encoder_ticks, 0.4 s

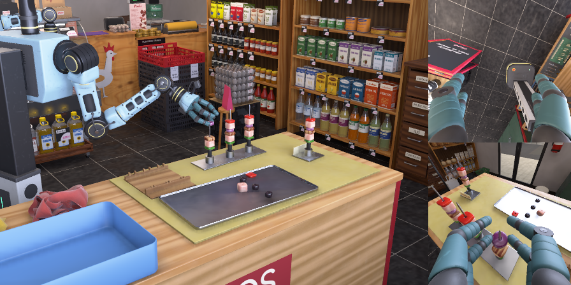R joints 10 -11 40 125 -40 -70 111, 372 -579 196, 23 -82 -53, -96 -27 0, 23, tips 19 -20 131, 19 19 131, -19 21 131, -19 -20 131. L joints 123 75 -111 111 102 -98 126, 419 342 302, 0 0 -100, 0 -100 0, 112, tips 19 66 131, 19 -66 131, -19 -66 131, -19 66 131. Torso joints 822. Base. Camera -1122 -1576 751, 79 52 -34, 55 -84 0
2162,1926,2508,3466,1596,1250,3315,23,19,-20,131,19,19,131,-19,21,131,-19,-20,131,3453,2900,791,3312,3211,932,3477,112,19,66,131,19,-66,131,-19,-66,131,-19,66,131,822,0,0,2048

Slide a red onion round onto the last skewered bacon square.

2101,1916,2506,3409,1597,1329,3397,24,19,-20,131,19,20,131,-19,13,129,-19,-12,129,3452,2899,790,3312,3211,933,3477,112,19,66,131,19,-66,131,-19,-66,131,-19,66,131,822,0,0,2048
